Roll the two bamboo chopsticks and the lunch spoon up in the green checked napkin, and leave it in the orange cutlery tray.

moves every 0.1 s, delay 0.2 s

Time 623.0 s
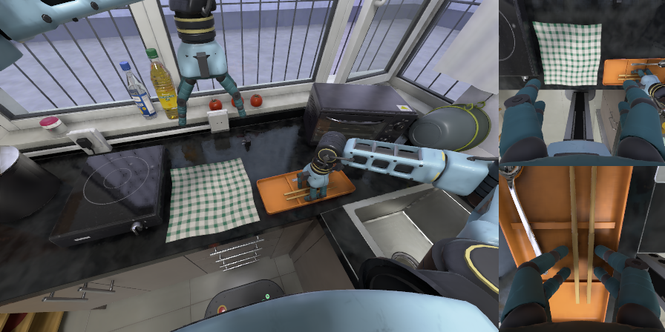C550 R557629333500600500528500404029t519478631i519524631m481523631r481478631e616555288 L481548336500600500597500525112t519566631i519434631m481434631r481566631e435506276 E486550

Rt500505498i500492497m500492497r500508498
Rt500509496i500486494m500487494r500513495
Rt500512496i500484493m500484493r500517494
Rm500485494
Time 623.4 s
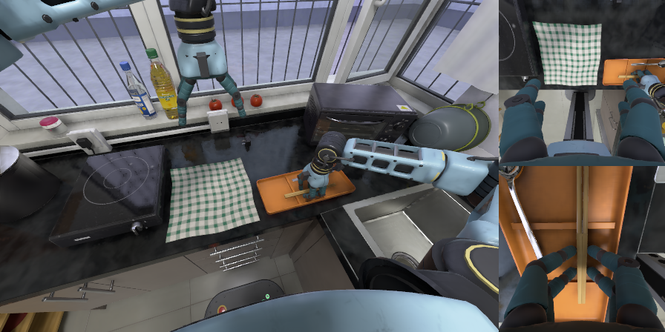C550 R557629333500600500528500404012t519486630i519514630m481514630r481486630e616555288 L481548336500600500597500525112t519566631i519434631m481434631r481566631e435506276 E486550

hold
hold
R499496499 L493502494500492500500t500490500i500510500m500510500r500490500
R499491499 L487504489500484500500t500488500i500512500m500512500r500488500
R496485498 L478508482500478500500t500489500i500512500m500512500r500488500
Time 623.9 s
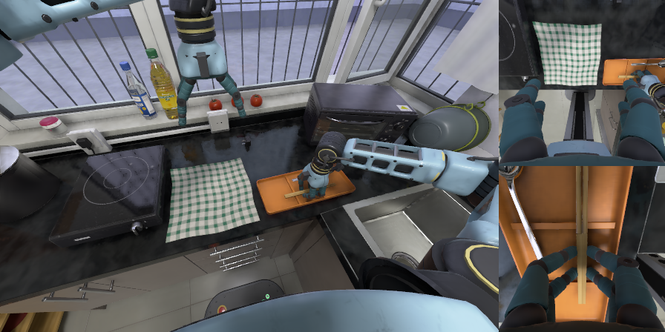C550 R557629333500600500528500404009t519488630i519513630m481512630r481487630e616555288 L481548336500600500597500525112t519566631i519434631m481434631r481566631e434506276 E486550

R492480496 L471511476500476500500t500489500i500511500m500511500r500489500
R481476494 L464514471500476500500t500489500i500511500m500511500r500489500
R470475492 L460516468500476500500t500489500i500511500m500511500r500489500
R457477489 L458519466500476500500t500489500i500511500m500511500r500489500e457496470
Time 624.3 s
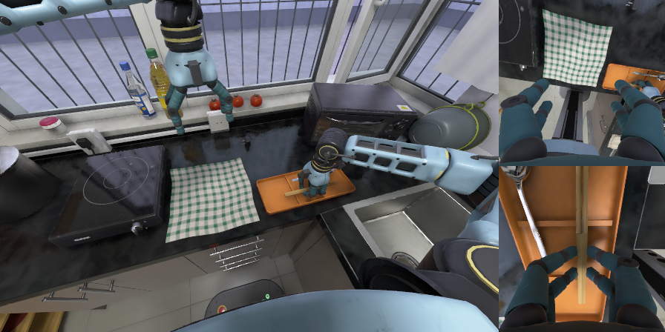C550 R555624333500600501528501404009t519488630i519513630m481512630r481487630e616554288 L474551330500600500588500548087t519551631i519448631m481448631r481552631e423504271 E486550

R447480487500501501500 L458521465500476500500t500489500i500511500m500511500r500489500e459498468
R442485485 L458522465499476500500t500489500i500511500m500511500r500489500e461500467
R440488484 L459523465499476500500t500488500i500511500m500511500r500489500
R439492484 L459525465499476500500t500488500i500512500m500512500r500488500
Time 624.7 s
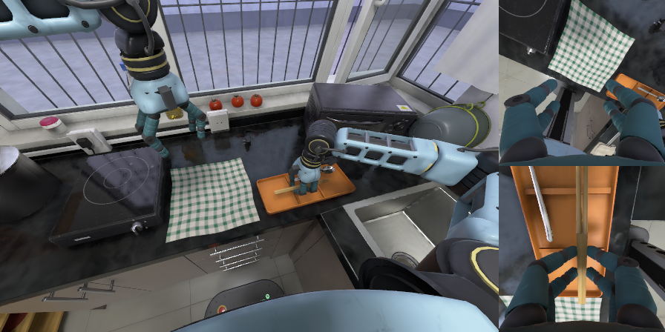C550 R541616329500600501527501404009t519488630i519513630m481512630r481487630e609556298 L461557319500600501571499571061t519537631i519461632m481461632r481539631e408503260 E486550

R438494484499500500500 L460527466499476500500t500489500i500512500m500512500r500488500
R438497484 L462529467499476500500t500494500i500507500m500507500r500493500
R438499484500501500500e445506529 L463531467499476500500t500496499i500506499m500506499r500494499e467523470
R439501484 L466534468500476501500t500497499i500505499m500505499r500495499e468529472
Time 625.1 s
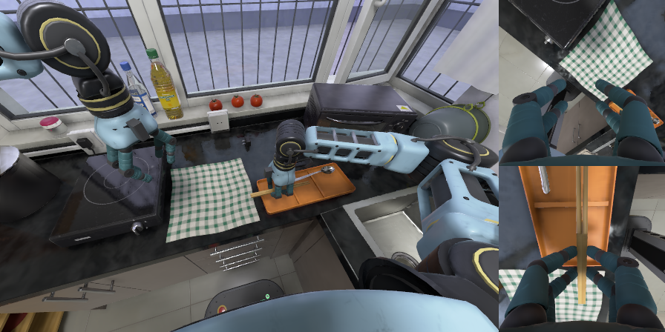C550 R521614324500600500527500404009t519488630i519513630m481512630r481487630e593559310 L447566308500600501548499588034t519524631i519473632m481473632r481527632e396506248 E486550

R439503484500501501500 L469537469500476501500t500493498i500510497m500510497r500490497e467538474
R439506484 L472541471499476501500t500498499i500503499m500503499r500497499e470544478
R440508485 L477543473499476500500t500501501i500500501m500500501r500500501e474546479
R441512485 L482543477499476500500i500497501m500497501e480541482
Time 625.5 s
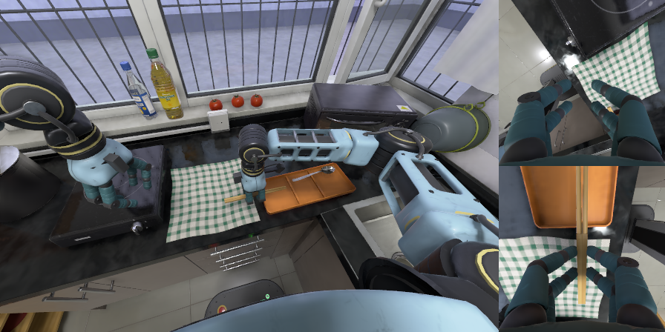C550 R500615319500600500526500403009t519488630i519513630m481512630r481487630e574561317 L436578298500600501522499598022t519518630i519481630m481481630r481519630e385518238 E486550

R443516486500501501500 L488541482500476501500i500498501m500498501r500502501e486534487
R449520487 L494534487500476501500t500501500e491526493
R458524489 L498527492500477501500
R471525492 L501516495500484500500
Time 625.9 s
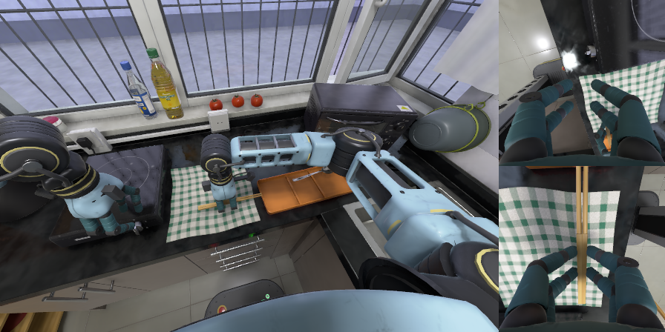C550 R480619315500600500525499403009t519488630i519513630m481512630r481487630e554564318 L430593290500600500493500600025t519521631i519479631m481479631r481521631e379531233 E486550

R483523495
R493518498 L502501499500497500500
R498512499t500506498i500489496m500489496r500511496
R501506500t500502499i500496499m500496499r500504499
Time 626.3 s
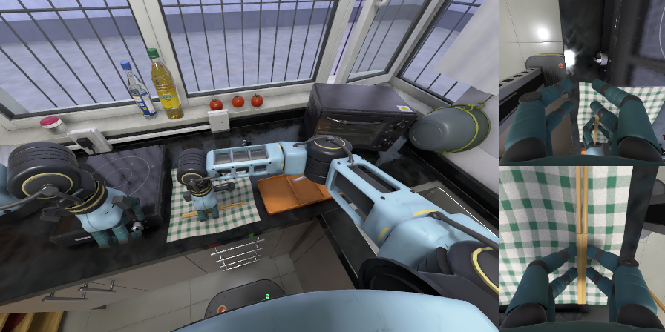C550 R470627312500600499525499403009t519488630i519513630m481512630r481487630e546568316 L430599289500600500476500597026t519521631i519479631m481479631r481521631e379533233 E486550

Rt500499500i500501500m500501500r500499500
Rt500497500i500503500m500503500r500497500
hold
hold
